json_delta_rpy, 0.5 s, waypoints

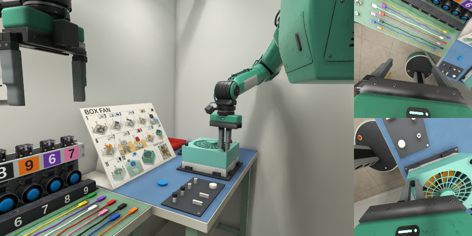R 291 -312 124, 0 0 -100, 92 -39 0, 13. L 529 229 322, 0 0 -100, 0 -100 0, 110. Base. Camera 228 511 336, 29 -95 -13, -96 -30 1

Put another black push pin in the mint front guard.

{"right": {"position": {"x": 0.2, "y": 0.1, "z": -1.6}, "rotation": {"roll": 0.1, "pitch": 0.1, "yaw": 0.0}, "grip": 0.22}, "left": {"position": {"x": 0.6, "y": -0.4, "z": -0.2}, "rotation": {"roll": 0.0, "pitch": 0.1, "yaw": 0.0}}}
